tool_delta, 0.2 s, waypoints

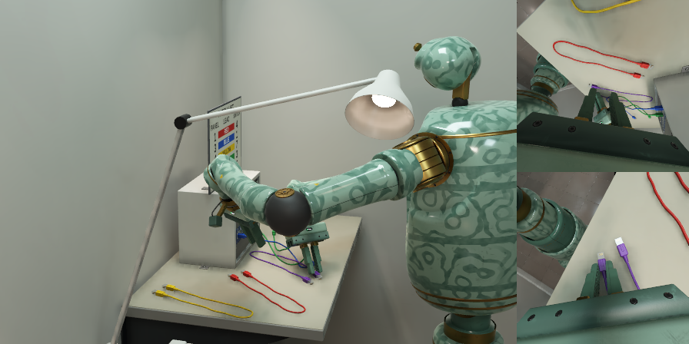R 156 694 1682, 22 86 -46, -91 2 -41, 13. L -2 568 1564, 38 88 28, -60 1 80, 25. Base. Camera 1534, 0 24 97, 100 0 0

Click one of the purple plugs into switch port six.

R505500489501499498487 L500500500 B500500500
